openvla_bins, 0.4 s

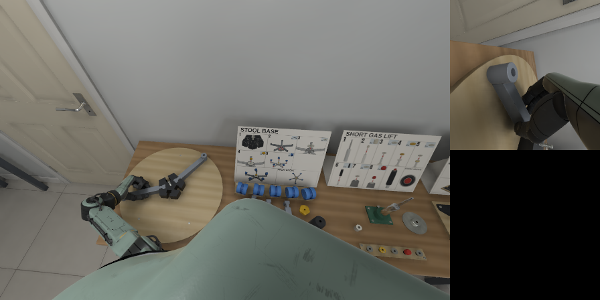R -387 199 976, 61 32 73, -24 -80 55, 24, tips 20 31 149, 31 74 150, 8 75 150, -14 52 67. Base. Head -61 54. Camera 1708, 0 -58 -81

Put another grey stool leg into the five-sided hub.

135 108 98 128 131 131 86 128 121 128 128 137 128 128 137 128 128 127 132 128 128 128 128 128
